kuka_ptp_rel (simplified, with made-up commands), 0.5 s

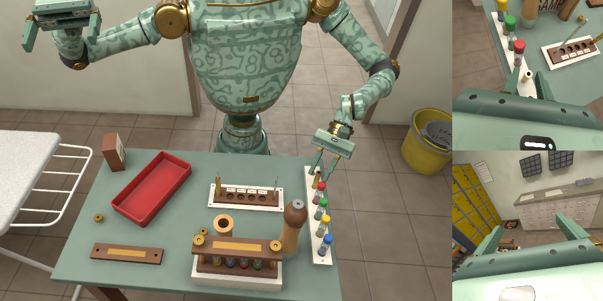R joints 17 74 44 129 -138 87 4, 415 -445 510, 99 -1 -13, -1 -100 -2, 110. L joints 45 43 -51 111 -147 67 -9, 516 118 82, 50 -50 -71, -71 -71 1, 33. Torso joints 403. Base. Camera 1015 -212 808, -66 9 -75, 16 99 -3

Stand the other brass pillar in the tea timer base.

R: PTP_REL {A1 -0.01, A2 -0.01, A3 -0.04, A4 -0.03, A5 0.00, A6 -0.05, A7 0.00}
L: PTP_REL {A1 -0.36, A2 -1.52, A3 -0.58, A4 -2.18, A5 -0.52, A6 -1.23, A7 -0.39}
